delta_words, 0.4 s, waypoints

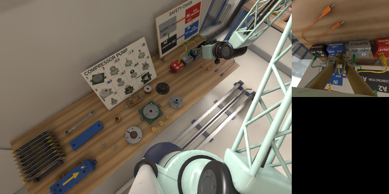R 376 757 708, -19 73 65, -95 4 -32, 12. Base. Camera 840, 0 92 40, 100 0 0

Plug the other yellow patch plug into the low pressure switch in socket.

R up 2 away 1 tipnear 1 close 12 B500500500
